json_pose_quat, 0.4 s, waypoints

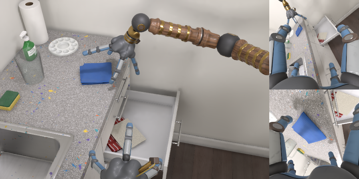R 875 -494 506, 51 12 -85, -32 95 -6, 190, tips 0 -105 179, 146 0 157, 0 105 179, -146 0 158. L 655 61 599, 18 -84 -50, -98 -15 -10, 195, tips 0 110 179, 110 0 179, 0 -110 179, -110 0 179. Camera 502 565 1418, 17 -70 -69, -97 -22 -1
{"right": {"position": [0.875, -0.494, 0.506], "rotation": [0.270, -0.163, 0.949, 0.016], "gripper": 0.190, "thumb": [0.000, -0.105, 0.179], "index": [0.146, 0.000, 0.157], "middle": [0.000, 0.105, 0.179], "ring": [-0.146, 0.000, 0.158]}, "left": {"position": [0.655, 0.061, 0.599], "rotation": [0.288, 0.641, -0.584, 0.406], "gripper": 0.195, "thumb": [0.000, 0.110, 0.179], "index": [0.110, 0.000, 0.179], "middle": [0.000, -0.110, 0.179], "ring": [-0.110, 0.000, 0.179]}}

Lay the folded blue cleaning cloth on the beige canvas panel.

{"right": {"position": [0.913, -0.507, 0.483], "rotation": [0.266, -0.154, 0.951, 0.045], "gripper": 0.189, "index": [0.146, 0.000, 0.158]}, "left": {"rotation": [0.289, 0.640, -0.585, 0.407]}}
